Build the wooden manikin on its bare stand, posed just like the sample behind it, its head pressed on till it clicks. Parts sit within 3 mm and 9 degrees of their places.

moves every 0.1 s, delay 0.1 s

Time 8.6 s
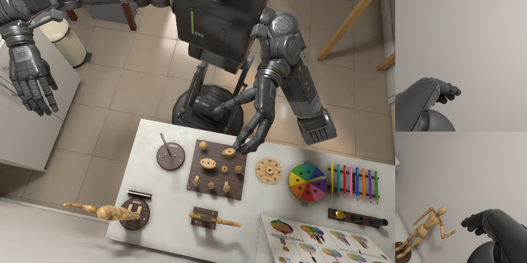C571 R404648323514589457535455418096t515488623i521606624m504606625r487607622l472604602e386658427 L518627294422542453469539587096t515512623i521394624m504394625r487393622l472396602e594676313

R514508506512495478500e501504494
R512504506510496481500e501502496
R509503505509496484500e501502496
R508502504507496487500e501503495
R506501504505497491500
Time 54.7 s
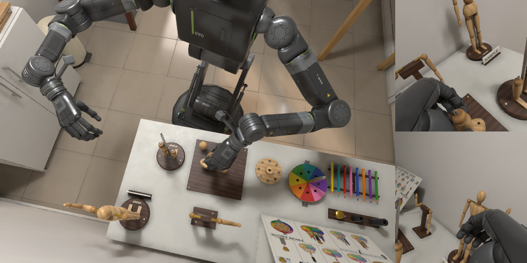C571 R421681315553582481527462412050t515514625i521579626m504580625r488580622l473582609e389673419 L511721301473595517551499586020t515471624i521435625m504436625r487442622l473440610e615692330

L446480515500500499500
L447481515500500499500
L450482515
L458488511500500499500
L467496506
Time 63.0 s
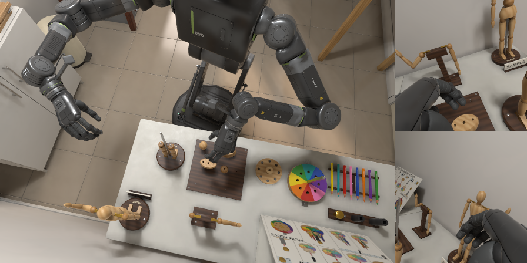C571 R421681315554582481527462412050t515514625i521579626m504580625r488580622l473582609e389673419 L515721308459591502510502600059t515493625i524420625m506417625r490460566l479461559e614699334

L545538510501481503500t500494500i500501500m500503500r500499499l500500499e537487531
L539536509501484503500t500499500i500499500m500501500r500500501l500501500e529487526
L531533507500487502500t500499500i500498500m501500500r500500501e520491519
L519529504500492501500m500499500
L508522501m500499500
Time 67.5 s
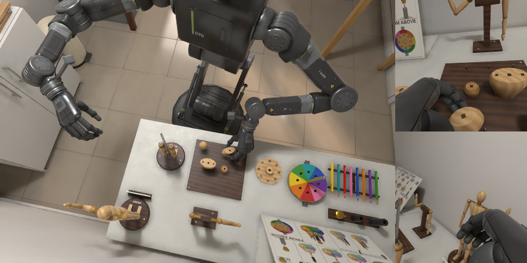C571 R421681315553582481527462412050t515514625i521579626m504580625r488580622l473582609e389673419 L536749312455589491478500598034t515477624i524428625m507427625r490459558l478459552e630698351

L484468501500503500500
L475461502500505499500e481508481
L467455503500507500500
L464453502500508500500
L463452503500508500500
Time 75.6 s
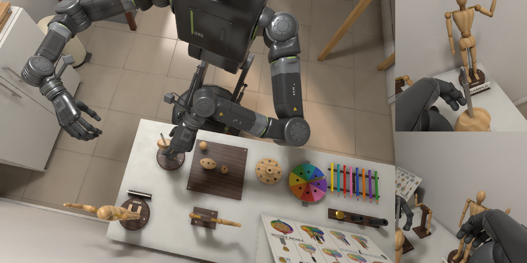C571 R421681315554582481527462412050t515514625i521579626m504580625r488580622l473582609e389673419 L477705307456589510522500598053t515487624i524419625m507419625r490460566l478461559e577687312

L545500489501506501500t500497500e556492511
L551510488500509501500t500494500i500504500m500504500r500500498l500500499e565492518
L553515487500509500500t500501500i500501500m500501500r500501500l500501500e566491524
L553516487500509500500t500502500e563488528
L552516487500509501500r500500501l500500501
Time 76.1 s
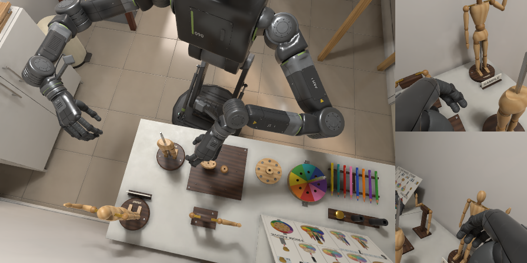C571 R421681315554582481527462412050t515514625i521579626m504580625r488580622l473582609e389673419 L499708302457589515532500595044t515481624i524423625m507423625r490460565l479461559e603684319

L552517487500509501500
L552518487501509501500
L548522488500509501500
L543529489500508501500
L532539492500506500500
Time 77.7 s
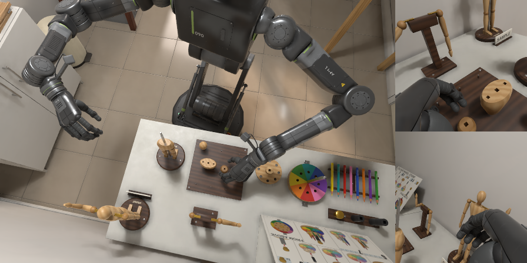C571 R421681315553582481527462412050t515514625i521579626m504580625r488580622l473582609e389673419 L531746294460588524551500586047t515484624i524422625m507422625r490460566l478461560e629680338

hold
L499498501
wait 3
L500504500
L499509500
L499512500
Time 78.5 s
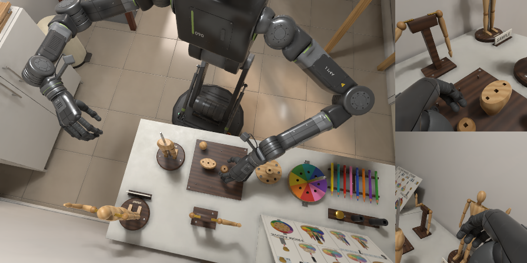C571 R421681315553582481527462412050t515514625i521579626m504580625r488580622l473582609e389673419 L530746294460588524551500586047t515484624i524422625m507422625r490460566l478461560e629681338

L500511501
L500510500
L500509500
L500505501
hold
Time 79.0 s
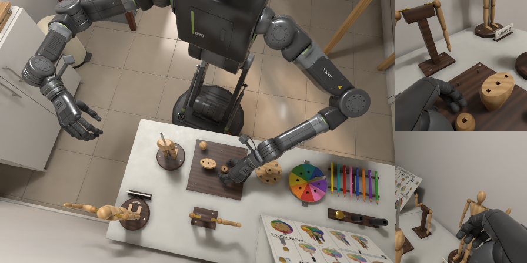C571 R421681315553582481527462412050t515514625i521579626m504580625r488580622l473582609e389673419 L530752293460588524551500586047t515484624i524422625m507422625r490460566l478461560e628684338

hold
Lt500497500i500503500m500502500
L500499500t500491500i500508500m500508500
Lt500499500i500502500m500502500
Lt500494500i500502500m500502500r500500499l501500499
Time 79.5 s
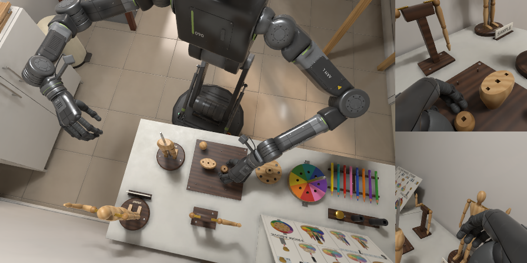C571 R421681315553582481527462412050t515514625i521579626m504580625r488580622l473582609e389673419 L530753293460588524551500586038t515480624i524427625m507426625r490460566l478461560e628684338

Lt500499500i500502500m500502500r500500501l501500500
Lt500496500i500505500m500505500
Lt500496500i500505500r500500501
Lt500496500i500504500m500505500
Li500502500m500501500r500500499
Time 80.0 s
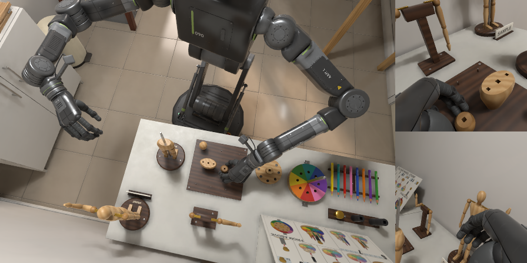C571 R421681315553582481527462412050t515514625i521579626m504580625r488580622l473582609e389673419 L530753293460588524551500586030t515476624i524431625m507430625r490460566l479461560e627684338

Lt500495499i499502499m500502499r500500497l500500498
hold
Lt500494498i500503499m500504499r500500497l500500497
Lt500495499i500503500r500500497
L500495501t500497500i500502500m500503500l500500498
L500491501r500499498l500499498
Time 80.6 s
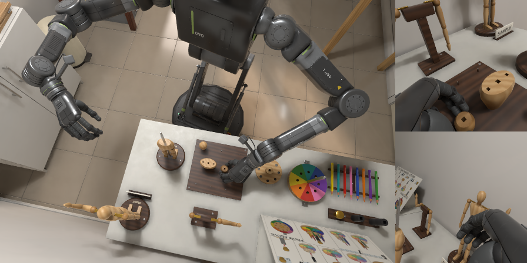C571 R421681315553582481527462412050t515514625i521579626m504580625r488580622l473582609e389673419 L530753293460588524551500586028t515474624i524433625m507431625r490460563l479461557e627684338

L500489501
L500490501t501495499
L501493500
hold
hold
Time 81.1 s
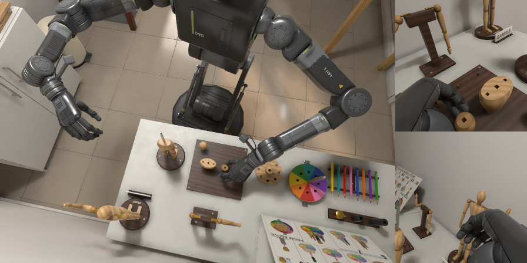C571 R421681315553582481527462412050t515514625i521579626m504580625r488580622l473582609e389673419 L530749294460588524551500586028t515475625i524433625m507431625r490459561l479460555e628682338

L500499501
hold
L500495501
L500486501e502491499
L496473502
L489462504
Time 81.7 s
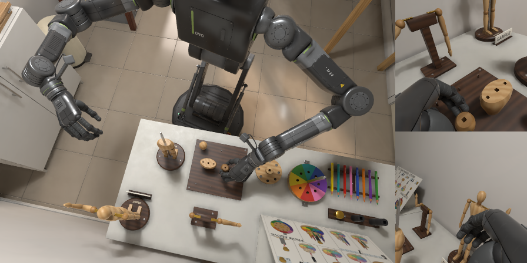C571 R421681315553582481527462412050t515514625i521579626m504580625r488580622l473582609e389673419 L530746293460588524551500586028t515475624i524433625m507431625r490459561l479460555e629681338

L480455507500500499500
L472451508
L467451510t499495499
L465452511500501500500i500502500m499503499r500499499
L465452512l500500499
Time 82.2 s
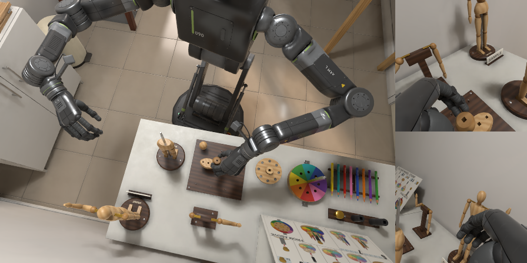C571 R421681315553582481527462412050t515514625i521579626m504580625r488580622l473582609e389673419 L519724297460589523550500586028t515475624i524433625m507431625r490459561l479460555e626679334

L464452512
L465453511499501500500r500500499e466496473
L465452511
L465452511500501499500
L465452512
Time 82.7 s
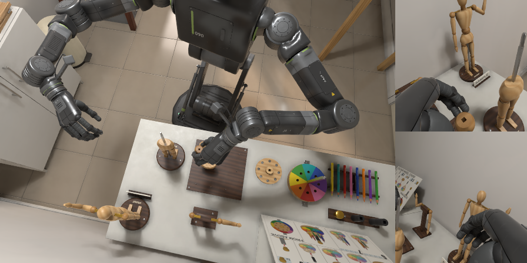C571 R421682315553582481527462412050t515514625i521579626m504580625r488580622l473582609e389673419 L501702302461589523552500586027t514475624i524433625m506431625r490459559l478460554e612678322

L465452511
L465452512499501500500
L466452512
L467453511
L469460509
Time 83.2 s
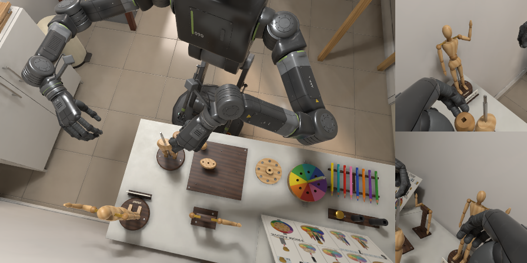C571 R421681315554582481527462412050t515514625i521579626m504580625r488580622l473582609e389673419 L484679307462589524553500585027t514475624i524433625m506431625r490459559l478460554e590671311

L472472506
L480488503
L488501500
L496506498
L500505499
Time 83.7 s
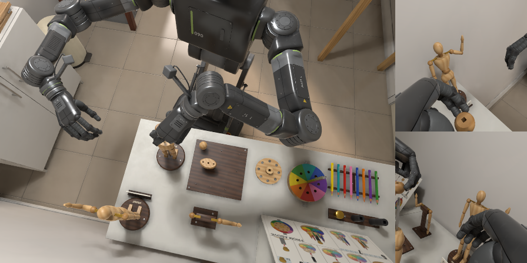C571 R421682315554582481527462412050t515514625i521579626m504580625r488580622l473582609e389673419 L473671309462590524553500585027t514475624i524433625m506431625r490459559l478460554e575665307

hold
hold
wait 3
L502499500
L503499500
hold
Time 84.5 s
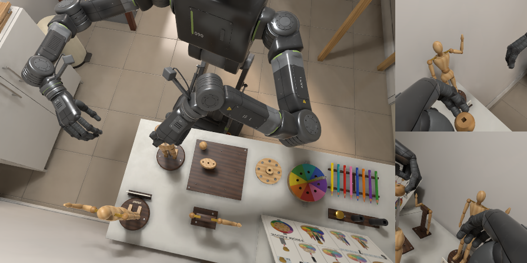C571 R421681315554582481527462412050t515514625i521579626m504580625r488580622l473582609e389673419 L473672308462589523553500585027t514475624i524433625m506431625r490459559l478460554e575666307

Lt501495499
hold
hold
L500501500
L498503500
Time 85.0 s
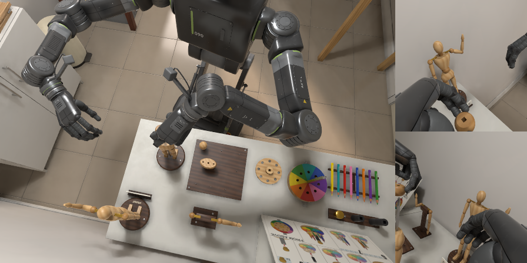C571 R421681315554582481527462412050t515514625i521579626m504580625r488580622l473582609e389673419 L473672308462589524553500585027t515474624i524433625m506431625r490459559l478460554e575666307

L498503500
L500502500
L501502500
L502502501
L502502501e502498500
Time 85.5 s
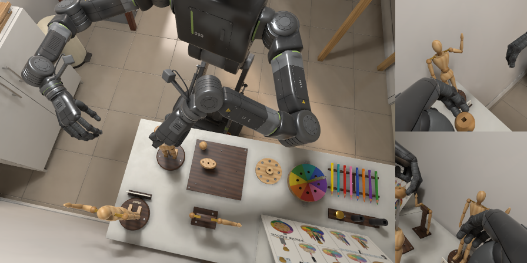C571 R421681315554582481527462412050t515514625i521579626m504580625r488580622l473582609e389673419 L472674308462589524553500585027t515474624i524433625m506431625r490459559l478460554e574667307

L502503500
L501503500
hold
L501501501
hold
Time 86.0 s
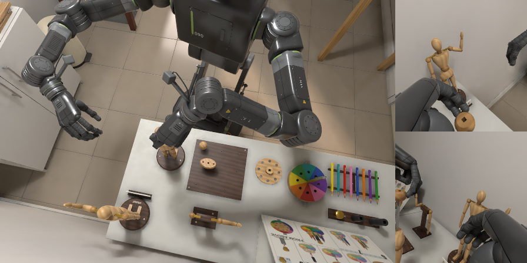C571 R421681315554582481527462412050t515514625i521579626m504580625r488580622l473582609e389673419 L472675308462589524553500585027t515474624i524433625m506431625r490459559l478460554e575667307

hold
hold
L502500500501500502500
L503502500502500504500
L503504500502500504500
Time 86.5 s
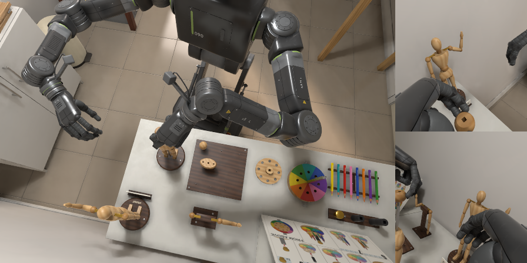C571 R421681315554582481527462412050t515514625i521579626m504580625r488580622l473582609e389673419 L472676308461589524553500585027t515475624i524433625m506431625r490459559l478460554e576667308

L502506500501500503500
L502509501
L501512501
L501518501
L501525500
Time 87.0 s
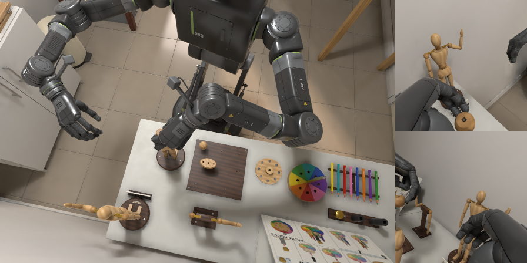C571 R421681315554582481527462412050t515514625i521579626m504580625r488580622l473582609e389673419 L473680308458587525553501585027t515474624i524433625m506431625r490459559l478460554e578671308

L502532501
L502535501
L502531501
L501525500
L501517500
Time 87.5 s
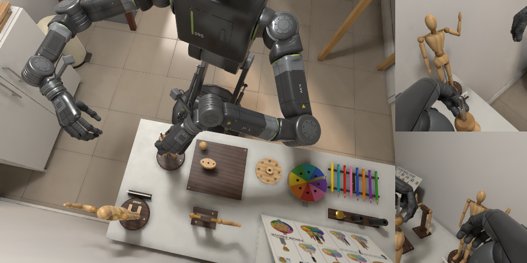C571 R421681315554582481527462412050t515514625i521579626m504580625r488580622l473582609e389673419 L473695308458587526553501585027t515474624i524433626m506431625r490459559l478460554e581680310

L501511501
L501505501
Lt499495499m501503499
hold
hold
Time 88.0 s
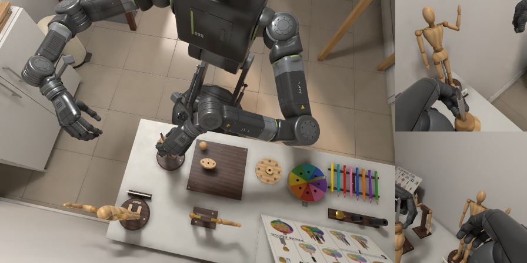C571 R421681315554582481527462412050t515514625i521579626m504580625r488580622l473582609e389673419 L473700308458587525552501585027t515474624i524433626m506431625r490459559l478460554e582683311

Lt500497500m500502500
Lt501500500i499500500m499500500
Lt500501500i500499500m499499500
Lt500502500i500498500m499498500
Lt500502500i500497500m500497500
Lt500503500i500497500m500497500
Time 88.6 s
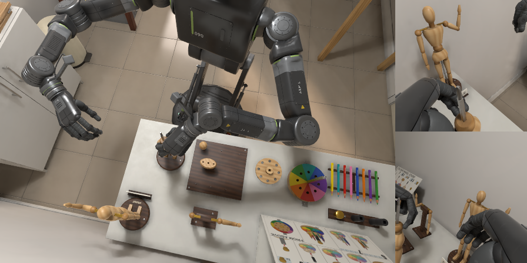C571 R421681315554582481527462412050t515514625i521579626m504580625r488580622l473582609e389673419 L473700308458587525552501585031t515476625i524431626m506430626r490459559l478460554e582683311

Lt500508500i500491500m500492500r500500502l500500502
Lm500494500r500502503l501502503
Lr500502504
Ll501501503
Lr500500502
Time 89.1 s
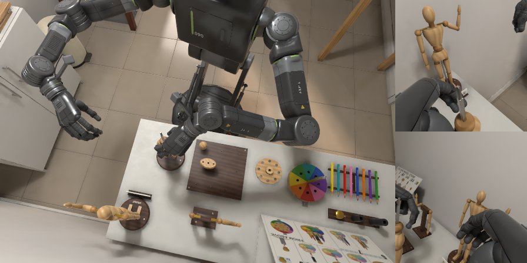C571 R421681315554582481527462412050t515514625i521579626m504580625r488580622l473582609e389673419 L473700308458587525552501585047t515484625i524422626m506422626r490461563l479462557e582683311

Lr500500502
L504496499l500500501
L509492496r500500502l500500501
L516489492t500504500i500496500m500496500
L525490490499499500500e522490503
L531500490499496498500e528492505
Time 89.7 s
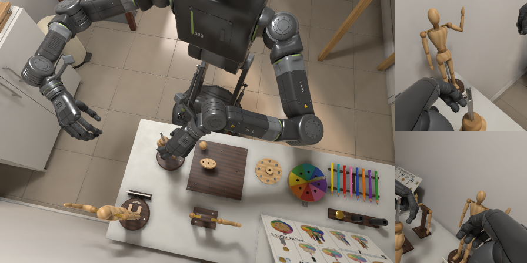C571 R421681315554582481527462412050t515514625i521579626m504580625r488580622l473582609e389673419 L476697306458587525552501585051t515486625i524420626m506420626r491460566l479461559e584682312

L536517491499492497500
L537533493499490495500
L536538494499489495500
L535539495498489495500
L536540496498489495500
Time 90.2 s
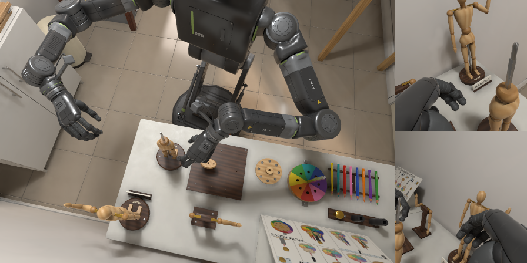C571 R421681315554582481527462412050t515514625i521579626m504580625r488580622l473582609e389673419 L493708301460590518540500592055t515488625i524418626m506418626r491460566l479461559e599682316

L536540496498489495500
L536539495498489495500
L533538496499490496500
L528536496499491496500
L519531498499494497500e510505509
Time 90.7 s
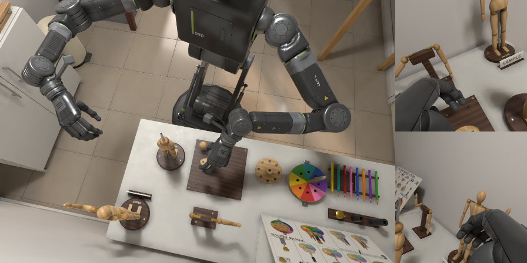C571 R421681315554582481527462412050t515514625i521579626m504580625r488580622l473582609e389673419 L510728299465593509523500597055t515488625i524418626m506418626r491460566l479461559e611687324

L509524499
L503515500
L500507501
hold
hold
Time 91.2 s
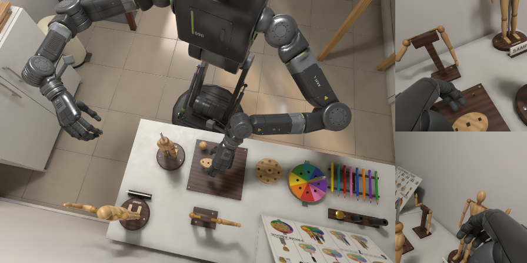C571 R421681315554582481527462412050t515514625i521579626m504580625r488580622l473582609e389673419 L513737298466594507519500598055t515488625i524418626m506418626r491460566l479461559e614689327

hold
hold
hold
L500499501
L499499501
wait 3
L501503500
L500508500
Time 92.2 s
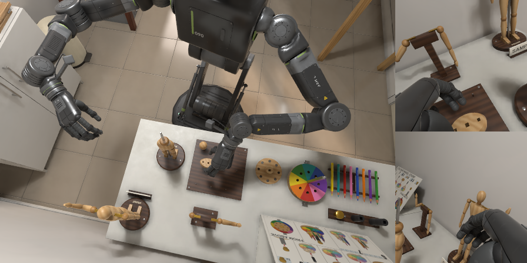C571 R421681315554582481527462412050t515514625i521579626m504580625r488580622l473582609e389673419 L513737298466594507519500598055t515488625i524418626m506418626r491460566l479461559e613689327

L500512501
L500513501
L500511501
L500509501
L501505501
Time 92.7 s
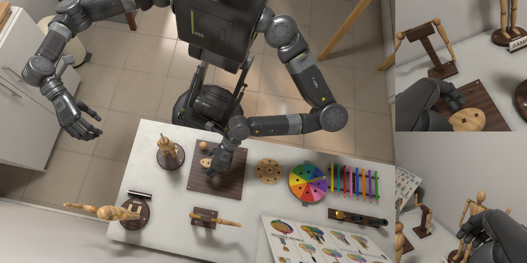C571 R421681315554582481527462412050t515514625i521579626m504580625r488580622l473582609e389673419 L512743298466594507519500598055t515488625i524418626m506418626r491460566l479461559e613692328

hold
hold
Lt500496500i500503500m500503500
Lt500494500i500508500m500505500
Li500510500m500505500
Lt500495500i500505500m500506500
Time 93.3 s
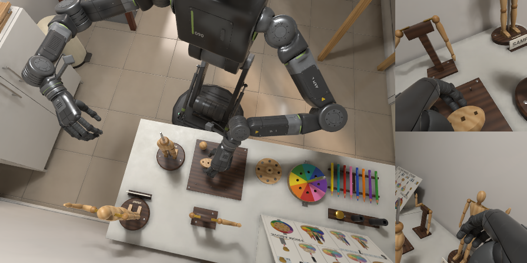C571 R421681315554582481527462412050t515514625i521579626m504580625r488580622l473582609e389673419 L513744298466594507519500598047t515484625i524423626m506422626r491460566l479461559e613692328

Lt500496500i500504500m500506500
Lt500496500
Lt500499500m500501500
Lt500495499i499503499m500502499r500499499l500499499
Lt501492498i499505499m500503498r500500497l501500497
hold
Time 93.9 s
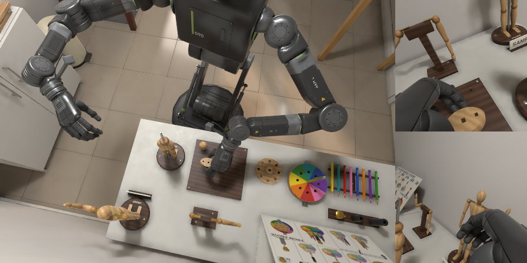C571 R421681315554582481527462412050t515514625i521579626m504580625r488580622l473582609e389673419 L513744298466594507519500598038t515481625i524428626m506427626r491460566l479461559e613692328

Lt501491498i500506499m500504499r500500497l501500497
L500495500r500500497l500500497
L500491500
L500489500r499500497l500500498
L501490501
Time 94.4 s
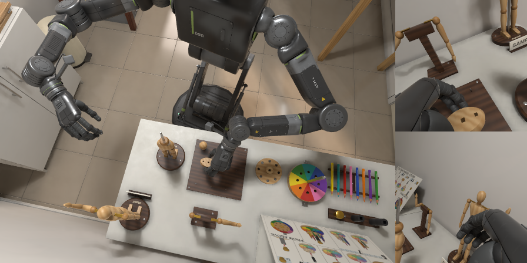C571 R421681315554582481527462412050t515514625i521579626m504580625r488580622l473582609e389673419 L512743298466594507519500598036t515480624i524429625m506428625r491460561l479461554e613692328

L501493501r500499497l500499498
hold
hold
L500489501r500499498l500499499
L500478501
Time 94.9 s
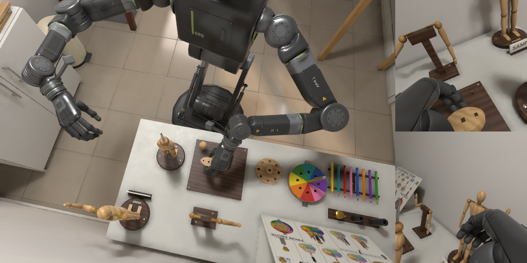C571 R421681315554582481527462412050t515514625i521579626m504580625r488580622l473582609e389673419 L513740298467594507519500598036t515480624i524429625m506428625r491460558l479460552e613691328

L500462501e501484493
L500452501500499500500r499498499l500499499e499480491
L496443502e494479487
L490440504
L482441507501500500500
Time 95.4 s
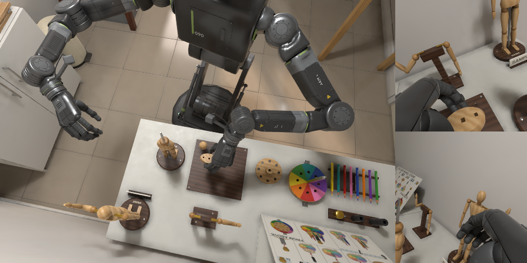C571 R421681315553582481527462412050t515514625i521579626m504580625r488580622l473582609e389673419 L512723298466594506518500598036t515480624i524429625m506428625r490458556l478459551e612684324

L475444509
L471447510
L468448511
L467448511e451476478
L467448512
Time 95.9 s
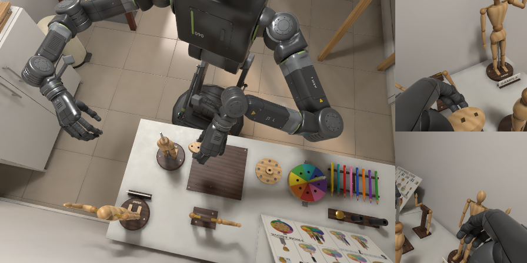C571 R421681315553582481527462412050t515514625i521579626m504580625r488580622l473582609e389673419 L500696302466594507518499598036t515480624i524429625m506428625r490457556l478458551e596677314

L467448512501499500500
L467448512e452461490
L467449511e459453494
L470452510e468447499
Re500499500 L473462508500500500500e471458501
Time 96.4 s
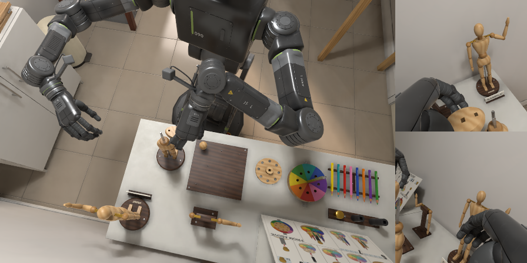C571 R421681315554582481527462412050t515514625i521579626m504580625r488580622l473582609e389673419 L484671307466594508517498599036t515480624i524429625m506428625r490457556l478458551e573660307

L477474505e475474503
L484491501e483490502
L492504498e493503500
L498506498e497504500
hold
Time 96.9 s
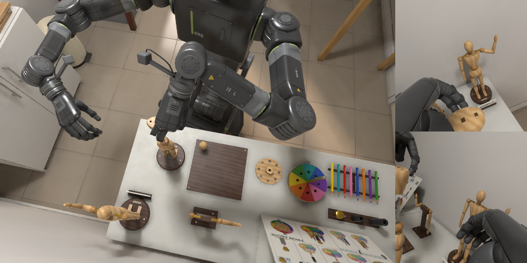C571 R420682316554582481527462412050t515514625i521579626m504580625r488580622l473582609e389673419 L473662309467594508517498599036t515480624i524429625m506428625r490457556l478458551e563649308

hold
L502500501
hold
hold
hold
L503499500
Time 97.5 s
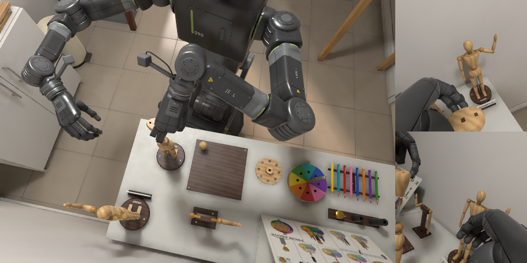C571 R421682315554582481527462412050t515514625i521579626m504580625r488580622l473582609e389672420 L473663309467594508517498598036t515480624i524429625m506428625r490457556l478458551e563649308

hold
hold
hold
L500502500
L499504499
L499504499
